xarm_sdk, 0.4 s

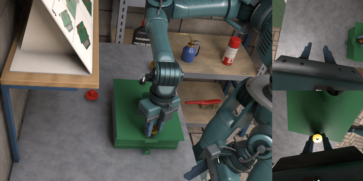R 496 -80 120, 0 1 -100, -100 0 0, 29. L 540 131 153, 45 -29 -85, -53 -85 0, 40. Base. Camera 974 374 819, -49 -58 -65, -83 55 14
right.set_servo_cartesian([496.0, -80.5, 120.1, -179.9, 0.7, -89.8])
right.set_gripper_position(223)
left.set_servo_cartesian([539.8, 130.8, 153.4, 179.7, -32.3, -32.1])
left.set_gripper_position(310)
base.move(0.0, 0.0, 0.0)

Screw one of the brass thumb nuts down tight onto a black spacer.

right.set_gripper_position(4)
left.set_servo_cartesian([540.2, 130.8, 153.4, 179.7, -32.3, -32.1])
